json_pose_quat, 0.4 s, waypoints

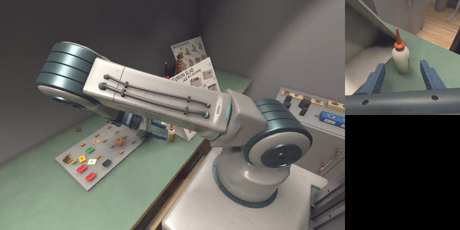R 410 -83 61, -65 -57 -50, -66 75 0, 60. Base. Camera 82 300 562, 46 -63 -62, -80 -60 1
{"arm": {"position": [0.410, -0.083, 0.061], "rotation": [0.468, 0.305, -0.811, 0.176], "gripper": 0.060}, "base": [0.000, 0.000, 0.000]}

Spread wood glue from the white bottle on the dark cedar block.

{"arm": {"position": [0.402, -0.092, 0.056], "rotation": [0.467, 0.306, -0.811, 0.176]}}
